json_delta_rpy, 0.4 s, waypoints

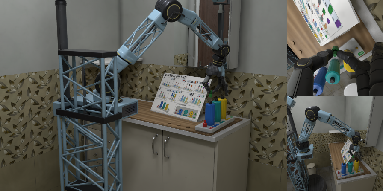R 681 -335 1073, 12 23 -97, 71 -70 -8, 7, tips 0 -16 175, 30 104 173, 0 14 178, -30 94 177. Base. Camera -1356 -1179 1493, 81 54 -20, 56 -83 0

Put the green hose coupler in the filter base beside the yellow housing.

{"arm": {"position": {"x": 67.0, "y": -53.2, "z": -72.5}, "rotation": {"roll": 0.2, "pitch": 3.5, "yaw": -26.2}, "grip": 0.00, "thumb": {"thumb_x": 0.0, "thumb_y": 7.5, "thumb_z": -3.1}, "index": {"index_x": 0.0, "index_y": 3.4, "index_z": -2.3}, "middle": {"middle_x": 0.0, "middle_y": -14.7, "middle_z": -6.0}, "ring": {"ring_x": 0.0, "ring_y": -0.1, "ring_z": 0.1}}, "base": {"forward": 0.2, "left": 0.0, "turn_left": 0.0}}
